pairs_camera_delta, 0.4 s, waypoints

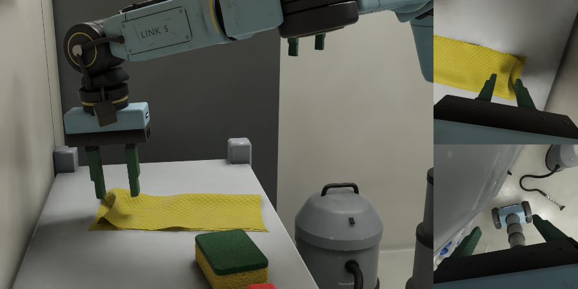R 205 -221 1325, 1 96 29, 61 -24 76, 110. L -145 64 852, 8 95 29, -100 7 6, 40. Camera 1314, -1 -96 -29

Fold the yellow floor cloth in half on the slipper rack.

L: position x=-8 y=-2 z=-1 rotation rx=-0.1 ry=-0.5 rz=+1.4 grip=+26
